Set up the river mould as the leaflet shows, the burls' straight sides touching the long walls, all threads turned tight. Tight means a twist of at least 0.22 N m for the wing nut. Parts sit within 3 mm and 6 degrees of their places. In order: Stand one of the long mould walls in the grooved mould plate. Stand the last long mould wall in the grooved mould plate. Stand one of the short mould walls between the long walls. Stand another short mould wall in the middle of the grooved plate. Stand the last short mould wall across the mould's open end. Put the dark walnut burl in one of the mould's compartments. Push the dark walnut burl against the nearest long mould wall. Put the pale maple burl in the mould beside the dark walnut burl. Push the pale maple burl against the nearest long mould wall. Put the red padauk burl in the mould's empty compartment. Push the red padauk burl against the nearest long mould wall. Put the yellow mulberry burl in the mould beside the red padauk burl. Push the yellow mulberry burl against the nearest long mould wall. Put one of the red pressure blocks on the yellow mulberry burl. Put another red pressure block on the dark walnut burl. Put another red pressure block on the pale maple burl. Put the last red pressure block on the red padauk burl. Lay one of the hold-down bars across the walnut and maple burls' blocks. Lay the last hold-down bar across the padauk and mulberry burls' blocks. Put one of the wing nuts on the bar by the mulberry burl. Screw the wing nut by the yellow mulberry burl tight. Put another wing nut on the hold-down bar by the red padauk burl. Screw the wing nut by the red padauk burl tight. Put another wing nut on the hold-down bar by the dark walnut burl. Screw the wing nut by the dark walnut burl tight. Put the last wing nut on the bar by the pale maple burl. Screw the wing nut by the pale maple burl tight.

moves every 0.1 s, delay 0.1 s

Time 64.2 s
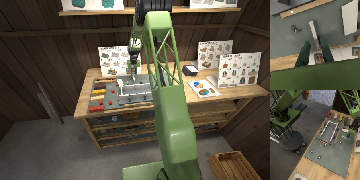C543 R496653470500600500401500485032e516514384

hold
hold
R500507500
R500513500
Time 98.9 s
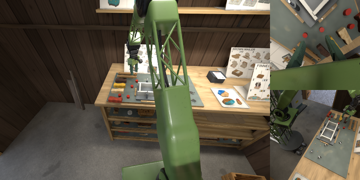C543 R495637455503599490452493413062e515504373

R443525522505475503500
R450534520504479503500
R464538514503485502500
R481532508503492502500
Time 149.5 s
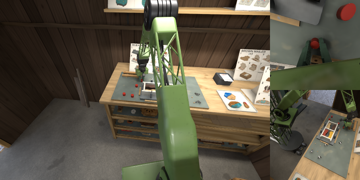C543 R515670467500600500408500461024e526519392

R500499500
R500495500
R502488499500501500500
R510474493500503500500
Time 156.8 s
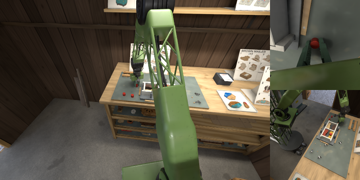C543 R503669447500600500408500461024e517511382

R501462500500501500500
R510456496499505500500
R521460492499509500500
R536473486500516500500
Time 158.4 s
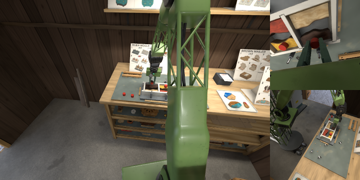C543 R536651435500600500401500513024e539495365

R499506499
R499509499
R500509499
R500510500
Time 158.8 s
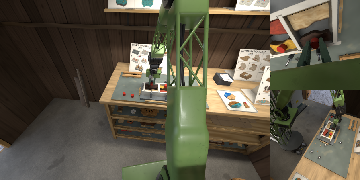C543 R535654435500600500401500513024e538496367

R500510500
R500507501
R500504500
hold
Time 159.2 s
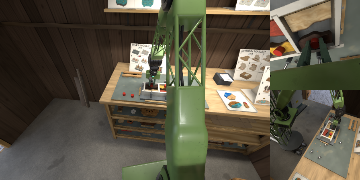C543 R535657435500600500401500513024e538498370

hold
hold
R500500500500500500513
hold
hold
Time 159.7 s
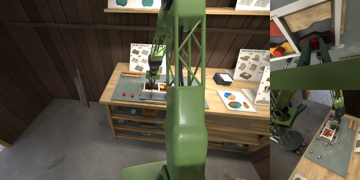C543 R535657435500600500401500513026e538498370

hold
R500495500
R500486500
R494477498500498500508
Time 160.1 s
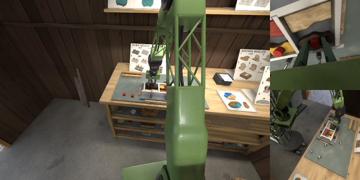C543 R535657435500600500401500513037e538498369

R483473496500495500500
R468478492500492500500
R454490488500489500500
R445498485499487500500
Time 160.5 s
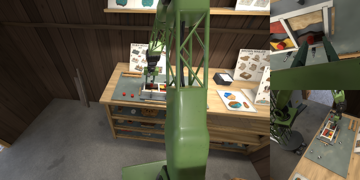C542 R528647433500600501400500506045e534493362

R442501485499485500500
R442500485500485500500
R442500485500485500500
R442503485500486501500
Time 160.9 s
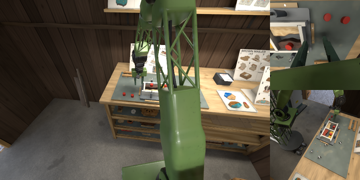C543 R504646427501600500401501485045e520492358

R444509485500486501500
R453518487500488500500
R466528491500492500500
R481529496500495501500
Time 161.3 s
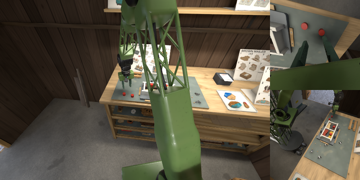C542 R481650420501600500406501465045e506494357

R493521498
R499510499
hold
hold
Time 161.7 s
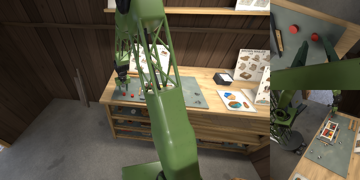C543 R476659419500600500408500461045e501499362

hold
hold
R501505500
R501510500
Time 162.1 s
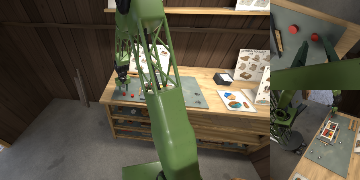C543 R476660419500600500408500461045e501499362

R500518501
R500522501
R500519500
R500512500
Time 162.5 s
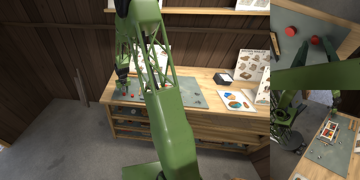C543 R476666419500600500408500461045e499503366

R500505499
R500503500500500500460
R500501500500500500460
R500500500500500500460
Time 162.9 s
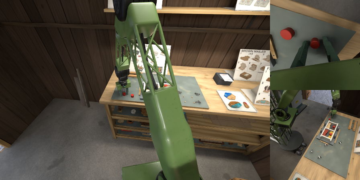C543 R476670419500600500408500461044e498505368

R500500500500500500465
hold
R500500500
R500499500
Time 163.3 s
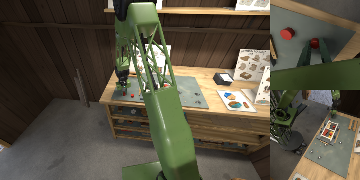C543 R476670419500600500408500461024e498505369

R501496500
R503490500
R511477500500503500500
R523465500500506500500
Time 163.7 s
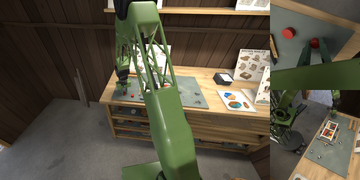C543 R477668419500600500408500461024e499504367

R539459500500510500500
R551460500499513500500
R557470500499515500500
R558482500500516499500
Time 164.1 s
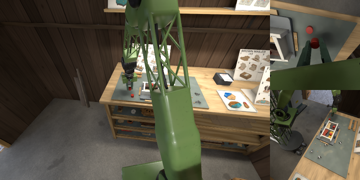C543 R492652419499600500403500474024e512493357

R558493501500515499500
R557498501500515499500
R555500500500515499500
R550500500500513499500
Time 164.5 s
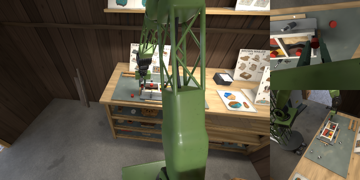C543 R517647419500600500400500497024e528489354

R537500500500509500500
R522502501500506500500
R509507500
R503513500
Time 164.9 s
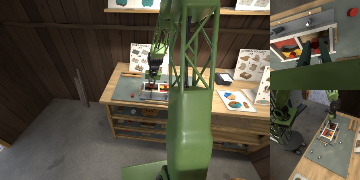C543 R533647420500600500401500512024e537488355

R500511500
hold
hold
hold
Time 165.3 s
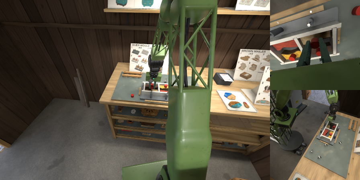C543 R534651419500600500401500513024e537490358

R499503500
R499505500
R500508500
R500509500
